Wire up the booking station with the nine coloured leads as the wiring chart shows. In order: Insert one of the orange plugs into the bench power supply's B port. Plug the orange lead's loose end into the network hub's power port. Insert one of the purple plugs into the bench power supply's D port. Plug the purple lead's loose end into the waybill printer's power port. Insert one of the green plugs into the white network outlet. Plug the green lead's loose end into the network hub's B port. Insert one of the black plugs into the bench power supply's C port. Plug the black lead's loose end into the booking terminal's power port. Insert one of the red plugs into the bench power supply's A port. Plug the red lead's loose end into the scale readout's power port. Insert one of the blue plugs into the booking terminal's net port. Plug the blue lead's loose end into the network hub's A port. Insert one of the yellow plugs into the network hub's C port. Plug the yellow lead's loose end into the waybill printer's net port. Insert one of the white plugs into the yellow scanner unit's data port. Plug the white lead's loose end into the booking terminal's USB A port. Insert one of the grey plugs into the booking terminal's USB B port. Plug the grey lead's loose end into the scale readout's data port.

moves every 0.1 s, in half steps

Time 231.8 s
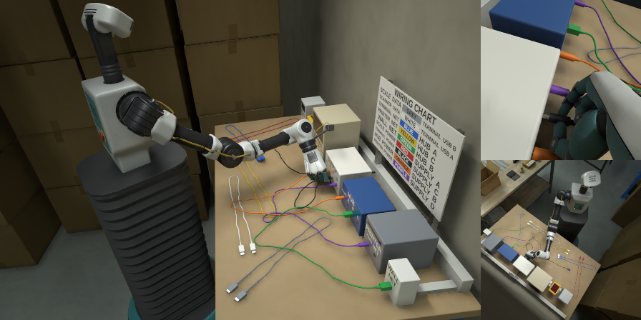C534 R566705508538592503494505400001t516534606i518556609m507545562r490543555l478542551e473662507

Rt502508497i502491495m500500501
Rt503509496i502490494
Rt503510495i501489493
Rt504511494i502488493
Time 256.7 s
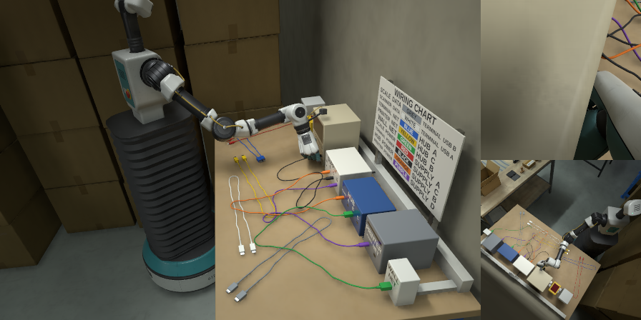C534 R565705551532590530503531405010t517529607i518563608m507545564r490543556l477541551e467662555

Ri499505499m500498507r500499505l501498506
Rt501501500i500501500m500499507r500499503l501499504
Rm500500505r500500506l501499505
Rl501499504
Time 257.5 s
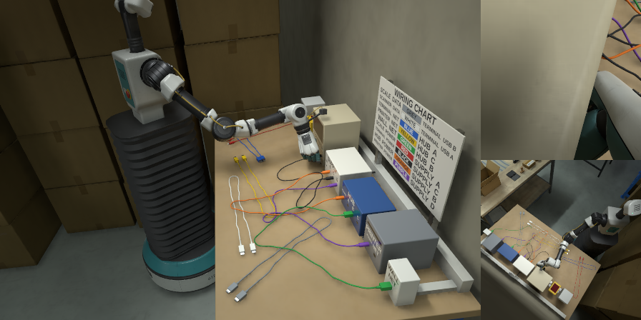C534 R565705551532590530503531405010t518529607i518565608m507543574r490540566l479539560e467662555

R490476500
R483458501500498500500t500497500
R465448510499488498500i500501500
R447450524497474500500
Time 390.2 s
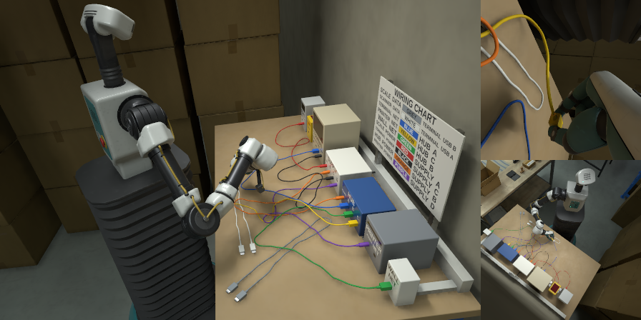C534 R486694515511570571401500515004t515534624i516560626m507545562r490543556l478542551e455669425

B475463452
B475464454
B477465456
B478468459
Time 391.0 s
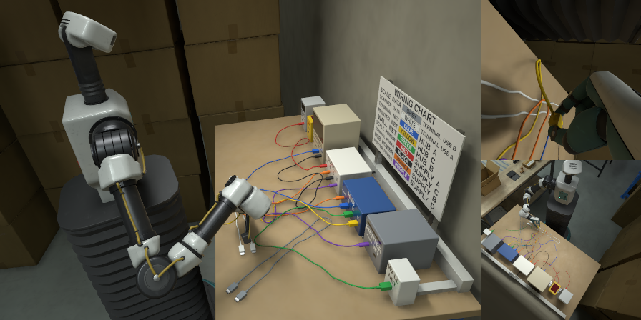C534 R484694463526569567407500537004t515534624i516560626m507545562r490543556l478542551e433669381

B493490487
B497496494
hold
hold
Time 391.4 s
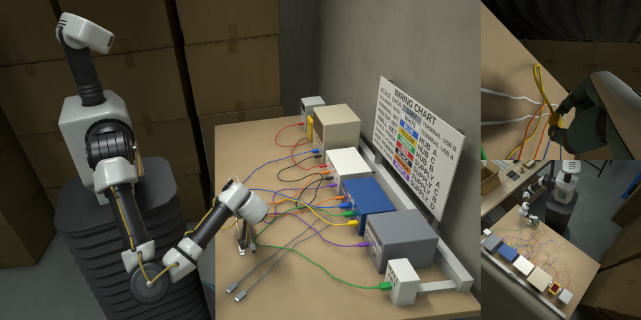C534 R483694460528570566408500538004t515534624i516560626m507545562r490543556l478542551e430670377

hold
hold
Rt503515495
hold
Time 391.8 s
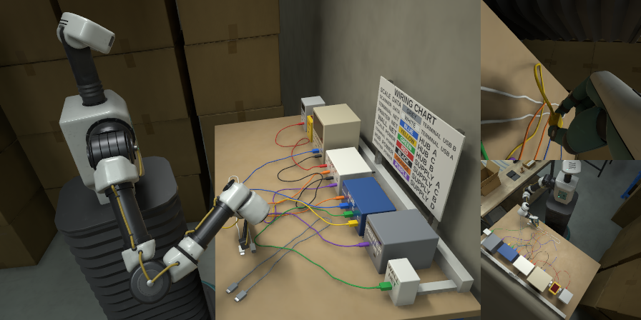C534 R484694460527570566408500538004t515534624i516560626m507545562r490543556l478542551e431669377

hold
hold
R518496491500508500500
R538496477500516500500
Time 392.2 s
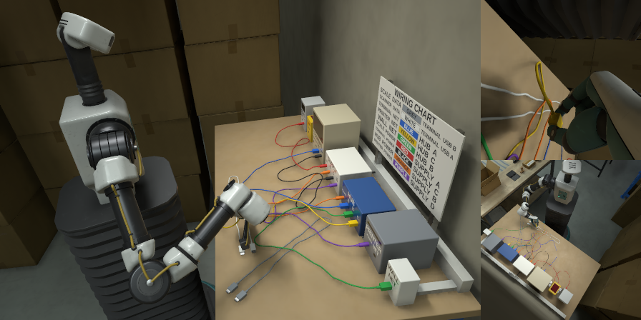C534 R486694459530570565409500541004t516534624i516560626m507545562r490543556l478542551e431668376

R560494463500524500500
R576494455500530500500
R590492446500536500500
R596490444500540500500
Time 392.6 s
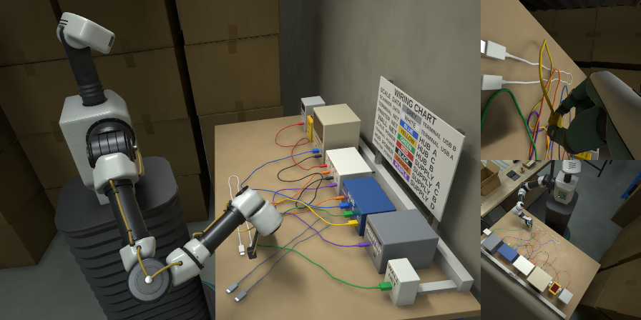C534 R502693448543570557420500560004t516534624i516560626m507545562r490543556l478542551e435658368

R599490442499542498500
R599490442500542497500t501518494i503481493
R598492440500542497500t502521493i504478492
R600490439499542498500t502524491i504475490
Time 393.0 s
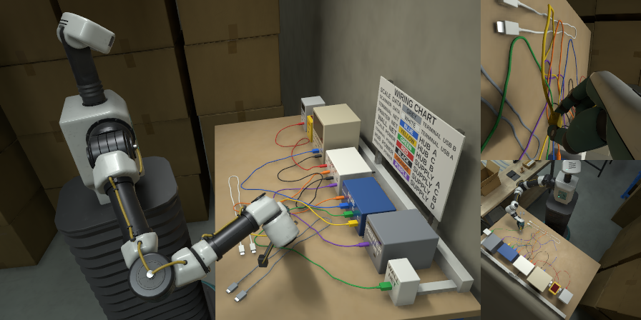C534 R523692435558570543441500580003t516534624i518560627m507545562r490543556l478542551e439652365

R599490442500542500500t503526489i504472488
R601490440500544500500t504529487i502469485
R599492442499544498500t505530487i503468484
R599490442499542498500
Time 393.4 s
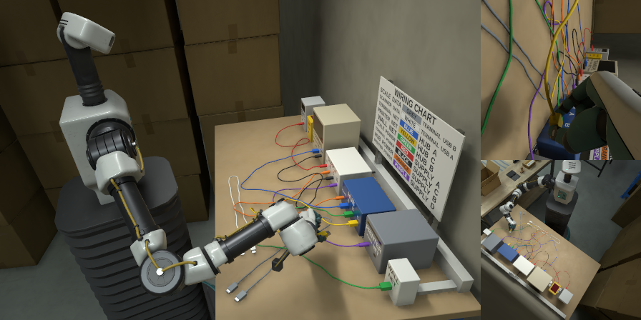C534 R544691422568570524467500594003t515535624i515560626m507545562r490543556l478542551e444654369

R592490445499540498500t505529487i506469485
R580492452499536498500
R563494463499528498500
R544494475499520498500
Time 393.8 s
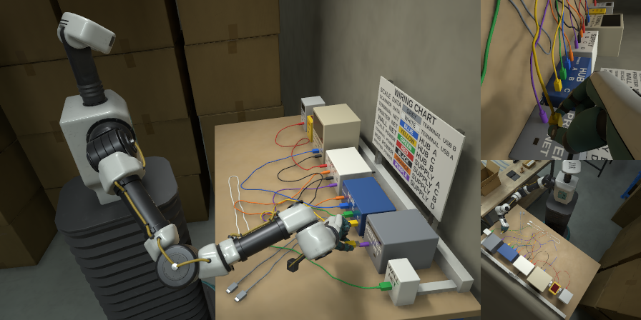C534 R560690412571570508489500599003t515535624i515560626m507545562r490543556l478542551e451657377

R523494487499512498500
Rt504526489i505472487
Rt503518493i504480492
Rt502514495i502484494
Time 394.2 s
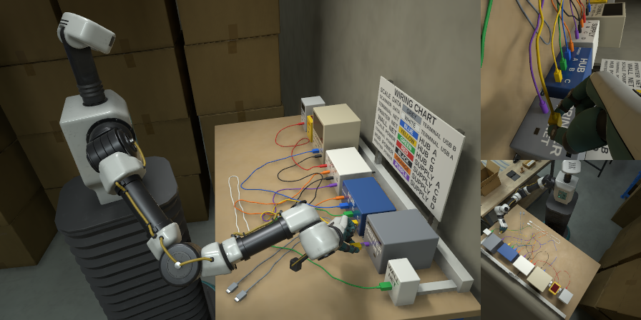C534 R562689410572569505492500600003t516534624i517560626m507545562r490543556l478542551e452658378

Rt502515495
hold
Ri503484495
hold
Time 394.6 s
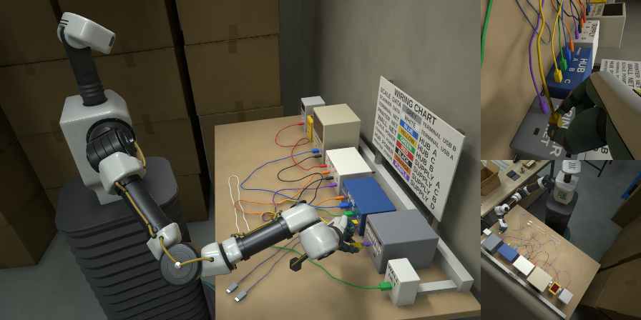C534 R562689410572569505492500600004t516534624i516560626m507545562r490543556l478542551e452658378

R497494502
hold
hold
hold
R506516501502498499500
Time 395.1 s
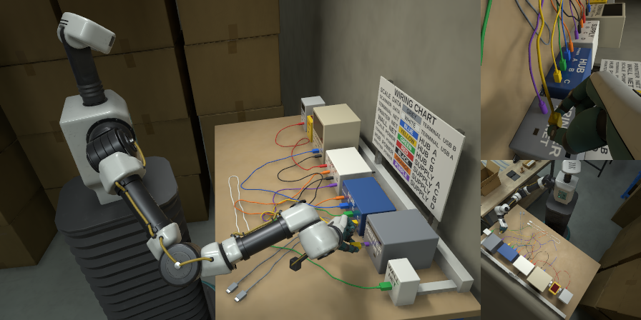C534 R562689410572569505492500600004t516534624i516561627m507545562r490543556l478542551e452658378

R514534502503496498500
R521550504503496498500
R524552501503496498500
R522540503
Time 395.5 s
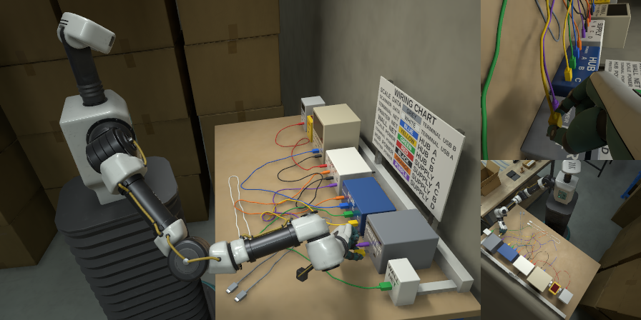C534 R566699410573568509490498599004t516534624i516561627m507545562r490543556l478542551e457660385

R518520504502498499500t502516495i503482494
R511504504t502519493i503479492
Rt501515495i501483494
Ri501483494
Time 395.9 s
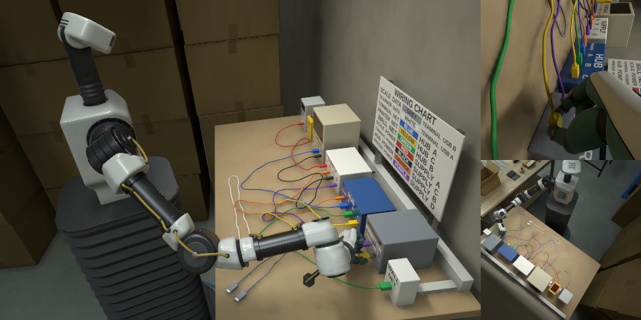C534 R569702411573568510489497599004t516534624i516560626m507545562r490543556l478542551e460660390

R496496501
hold
hold
R501494502498498501500
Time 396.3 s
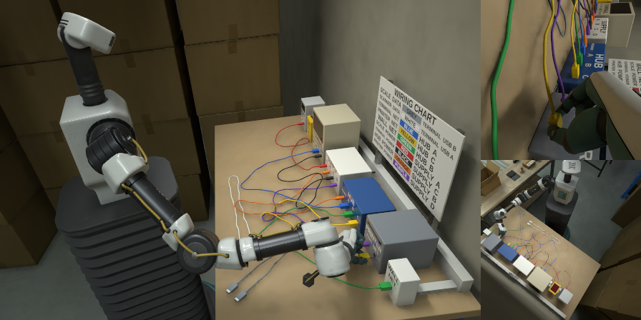C534 R569702411573568510489497599004t516534624i515560626m507545562r490543556l478542551e460660390

R504494502497496502500
R505494503
R504496502
R504496502
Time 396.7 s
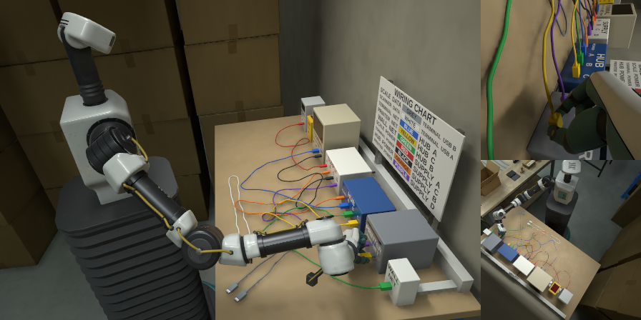C534 R571702411572569511487498599004t516534624i515560626m507545562r490543556l478542551e463659392

R504494502
R507494502
R510496503t501518494i504480493
Rt501521492i504478491
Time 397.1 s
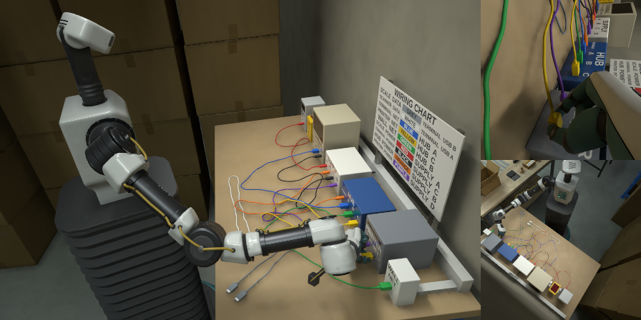C534 R572702411572569511487498599003t517534624i516560626m507545562r490543556l478542551e465658393

R504496502t501523491i504475490
Rt501526489i504472487
Rt501529488i505470486
Rt502530487i506469485
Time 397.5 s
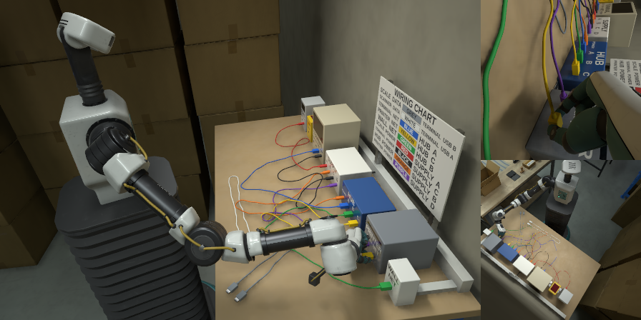C534 R572702411572569511487498599003t516535624i516560626m507545562r490543556l478542551e465658394

hold
R501496502500498500500t503534483i507464481
R504496502t503535482i508463480
R507496502
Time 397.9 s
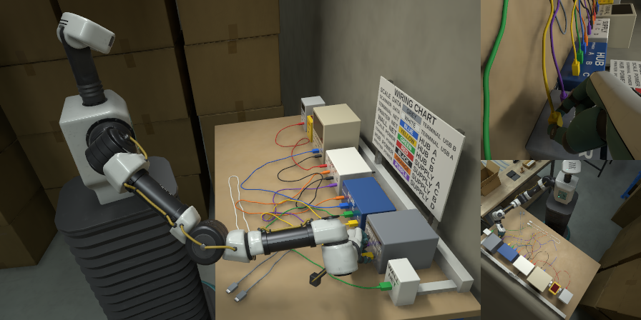C534 R572702411571569512486498599002t517535624i516560626m507545562r490543556l478542551e466657394

R510496503
R512494503500498497500t502534483
R515494503
R517496502
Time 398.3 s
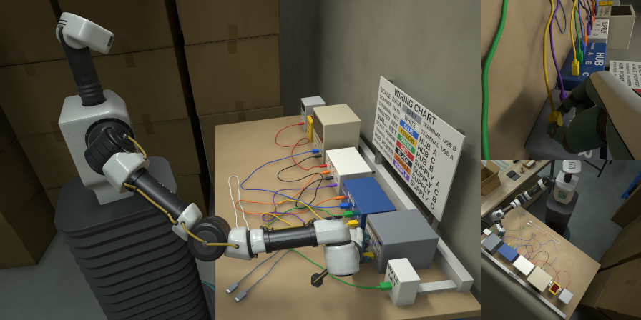C534 R573702411571569513485498599002t518536624i515560626m507545562r490543556l478542551e468656395

R520496502499500498500
R520496502
R518498504
R515496503
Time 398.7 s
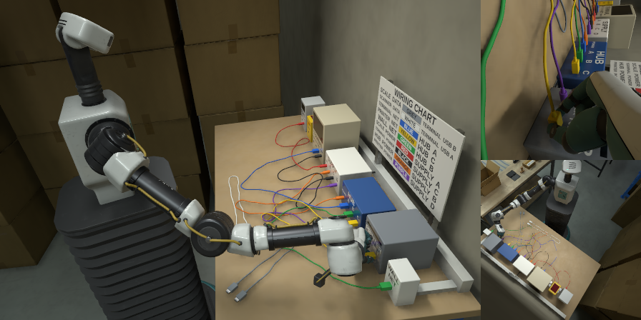C534 R574701411571569513484498599002t518536624i516560626m507545562r490543556l478542551e470654397

R518496504
hold
hold
R512498503
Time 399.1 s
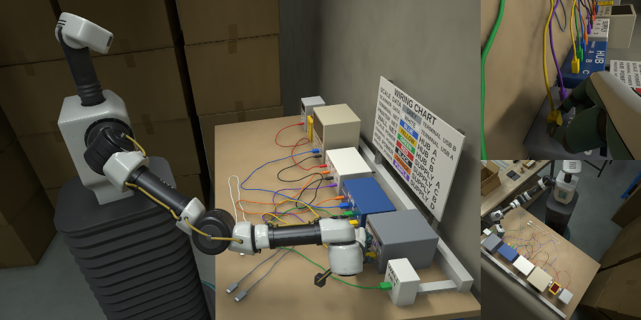C534 R575701411571569513484498599002t519536624i516561626m507545562r490543556l478542551e471653398

R501498502
R495498504500504497500
hold
R498496504
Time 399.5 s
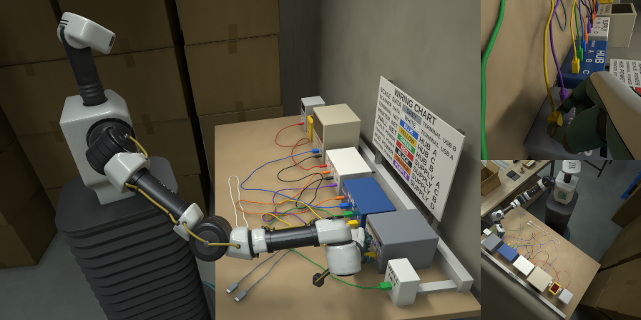C534 R574702411572569512485498599002t518536624i515560626m507545562r490543556l478542551e468656395

R500496503500500500500t503534483i508462479
hold
hold
R497496502
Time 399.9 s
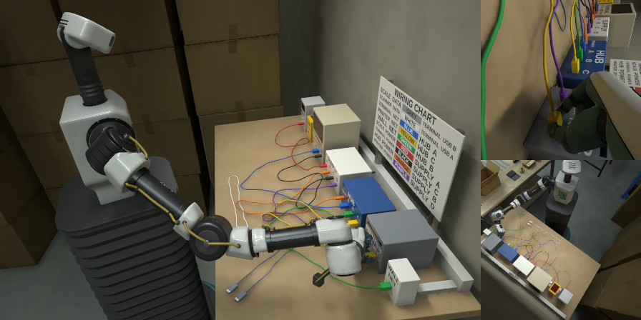C534 R574701411572569512485498599002t518536624i515560626m507545562r490543556l478542551e468655396

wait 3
Rt502530487i507467484
Rt501513496i503485495
Rt500499500i500501500
Rt500498500i500503500
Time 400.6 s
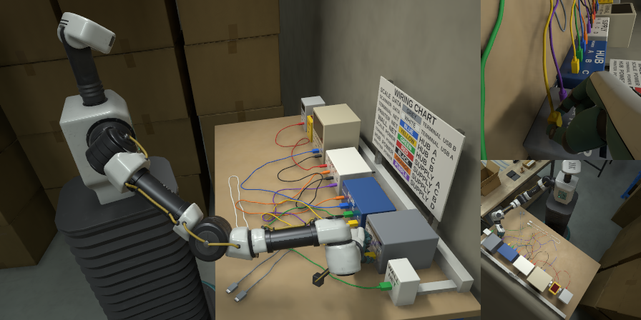C534 R574701411572569512485498599004t518534624i516561627m507545562r490543556l478542551e468656395

Rt500496500i499504500
Rt499494500i499505499m500499504r500498504l500499503
Rt498494500i499503499r500499503
Rt498497500i500501499m500499508r500498507l501498506
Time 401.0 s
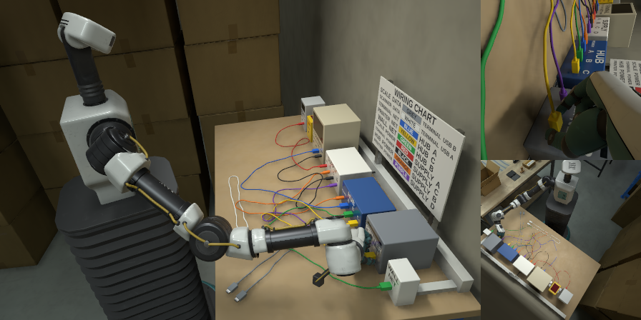C534 R574702411572569512485498599012t517528624i515566626m507544565r490542558l478541553e468656395

Rt498500500m500500504r500500504l501499503
Ri500499500r500500504l500500503
Rm499500502r500500502l500500502
Rr500500502
hold
Rm500500502r500500501l501500501
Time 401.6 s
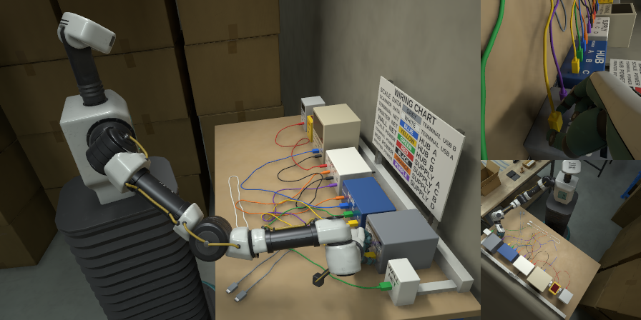C534 R574702411572569512485498599012t515528624i515566626m506544571r490541564l478540558e468656395

R496488501t500498500i500502500m500500502r500499501
R490470500m500500502
R478456497500504500500t500498500m500500502r500499501l500499501
R458454492499512498500m500500502
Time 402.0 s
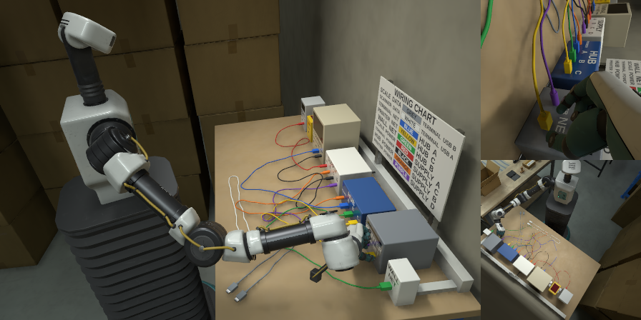C534 R572696411572569510487498599014t515526624i515568626m506543573r490540566l479539559e465657392

R444460491500518500500
R433472487500528500500
R428486480500540500500
R424496481500548500500
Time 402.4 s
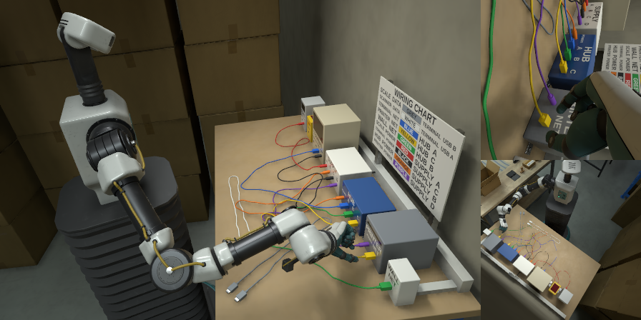C534 R559692406572569493510499599015t515526624i515568626m506543574r490540566l479539560e447659375

R429500485500548500500
R435502485500546500500
R438504483500544500500
R438504483500544500500
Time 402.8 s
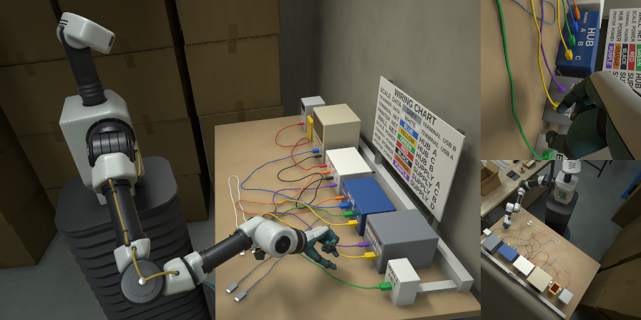C534 R545693402566569471540499591015t515526624i515568626m506543574r490540566l479539560e432657366

R437506481500548500500
R433506479499552498500
R427506476499556498500
R428504473500558500500
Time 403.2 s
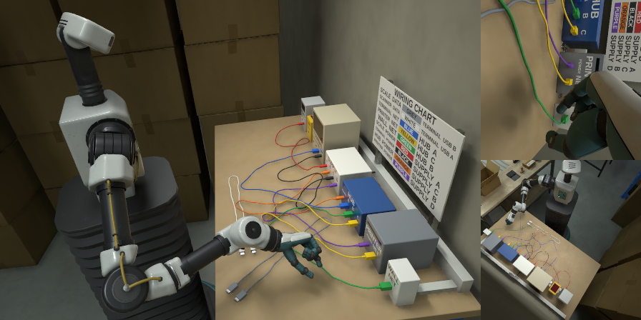C534 R530695396552569450570499571015t515526624i515568626m506543574r490540566l479539560e421659364

R428506473500558500500
R428506473498558501500
R430508473498556501500
R436506474498552501500
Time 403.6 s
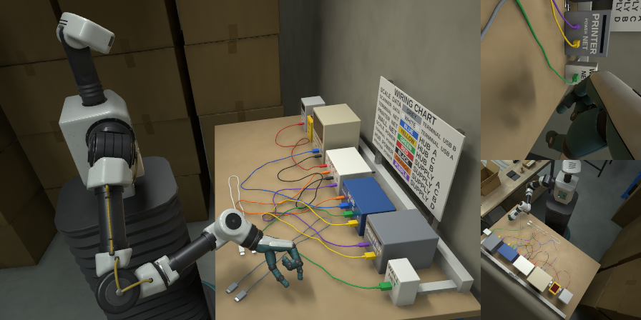C534 R515696390529570434592499539015t515526624i515568626m506543574r490540566l479539560e412668371

R447506478498544501500
R460504485500534503500
R475502491500522503500
hold
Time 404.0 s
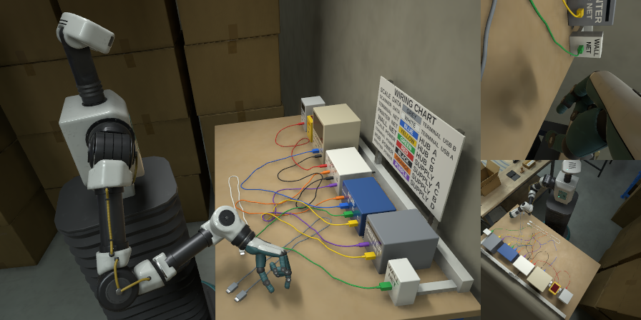C534 R507697387515570430598499520015t515526624i515568626m506543574r490540566l479539560e408674378

hold
hold
hold
hold
R502500503
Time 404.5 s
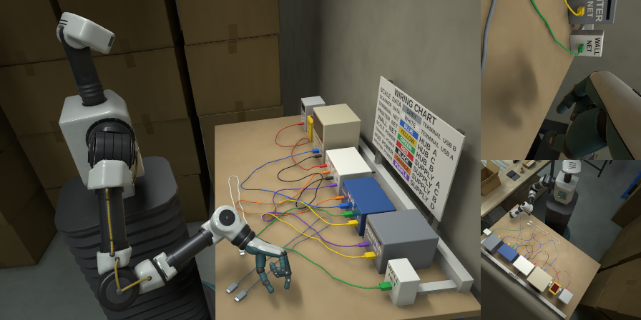C534 R507697387514570430598500520015t515526624i515568626m506543574r490540566l479539560e408674378

hold
hold
hold
B500503500
B500513501
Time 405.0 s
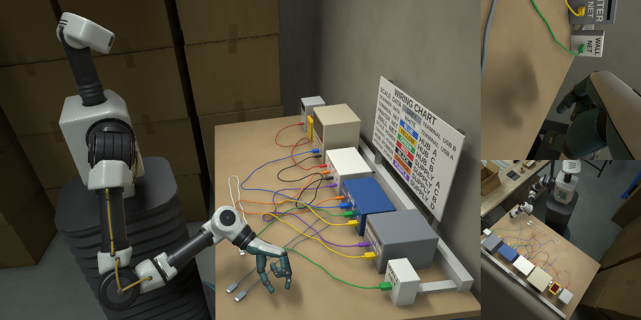C534 R508697387514570430598500520015t515526624i515568626m506543574r490540566l479539560e408674379

B500527502
B500540502
B500550502
B500558503
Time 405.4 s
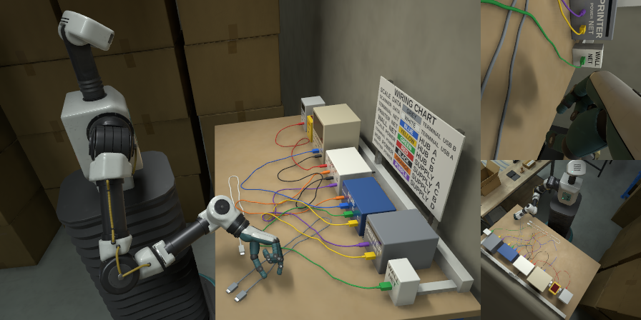C534 R503697402514570430598500520015t515526624i515568626m506543574r490540566l479539560e403675395

B500561504
B500561504
B499555503
B499548502
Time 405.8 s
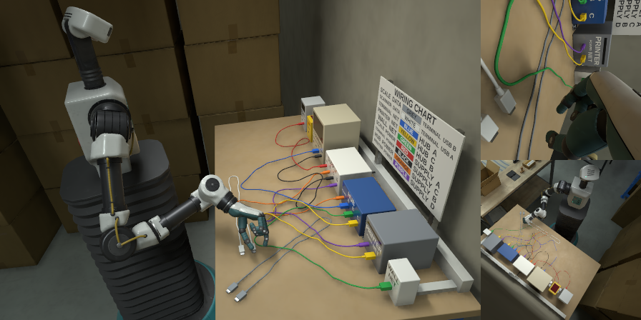C534 R494697427515569430598500521015t515526624i515568626m506543574r490540566l479539560e395674417

B500537502
B500523501
hold
R503502495
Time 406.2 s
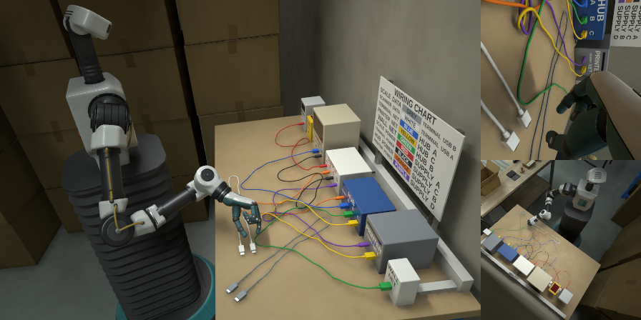C534 R490697438516569430598500521015t515526624i515568626m506543574r490540566l479539560e392674427

hold
hold
hold
hold
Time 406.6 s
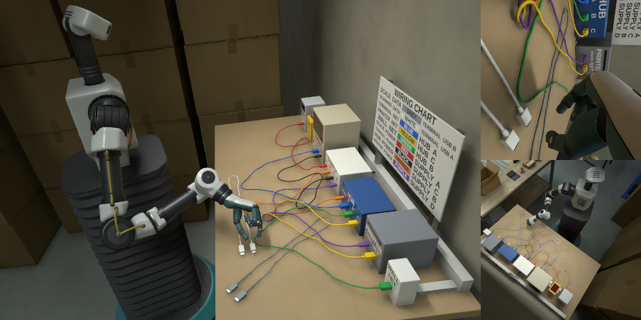C534 R491698436516570430598500521015t515526624i515568626m506543574r490540566l479539560e392674427

hold
hold
hold
hold
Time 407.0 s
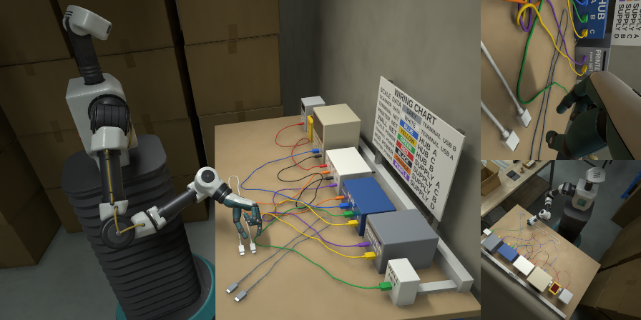C534 R491697437516570430598500521015t515526624i515568626m506543574r490540566l479539560e392674427

R501502502
R503522495500504500500
R506544485500510500500
R508550484500510500500
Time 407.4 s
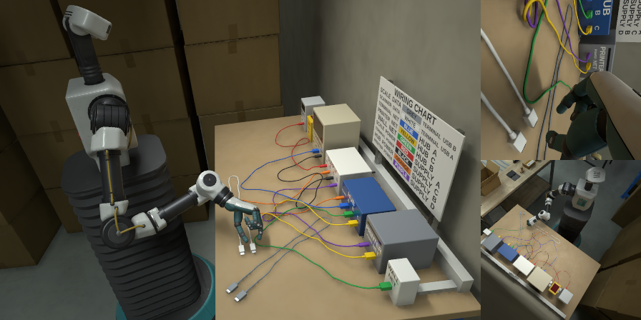C534 R491702435513570430598500518015t515526624i515568626m506543574r490540566l479539560e391676429

R506544488
R503532495499502498500
R500520500
R498508507
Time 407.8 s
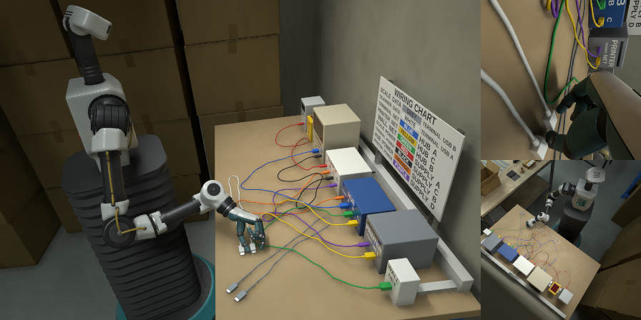C534 R492710433511569429599500515015t515526624i515568626m506543574r490540566l479539560e390678432

R496500511
R494500515
R494500518i500499500
R495500517
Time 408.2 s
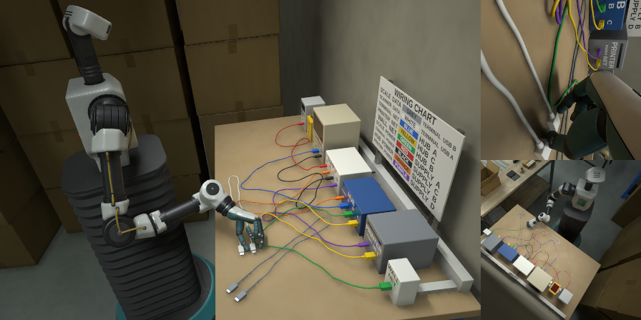C534 R491710435512569429599499516015t514526624i515569626m506543574r490540566l479539560e389680435

R494500512
hold
Rt502499500
Ri500498499
hold
R500500503
Rt501504500i500496500
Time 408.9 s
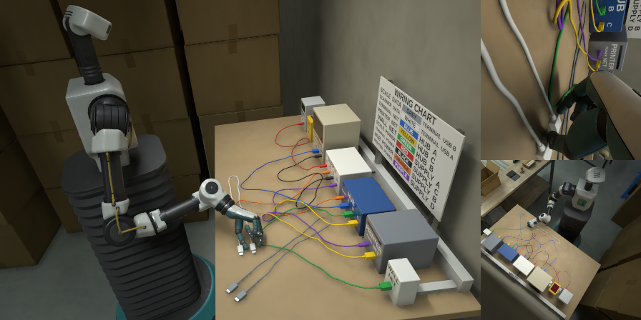C534 R491710437512569429599499516014t514526624i515567625m506543574r490540566l479539560e388681437

hold
hold
Rt501504500i501495500
Rt501504500i501495500
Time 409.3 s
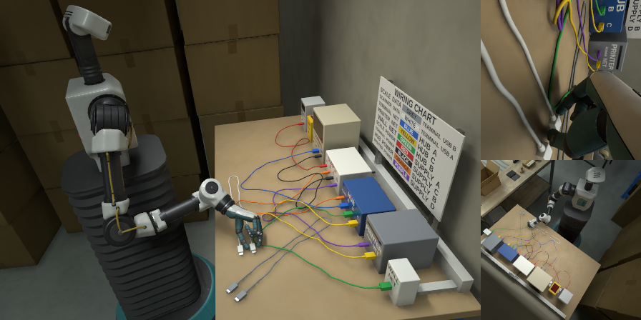C534 R491710437512569429599499516010t514529624i515565626m506543574r490540566l479539560e388681437

Ri501494500
Rt501504500i501493499
Rt501504500i501492499
Rt501500500i501495499
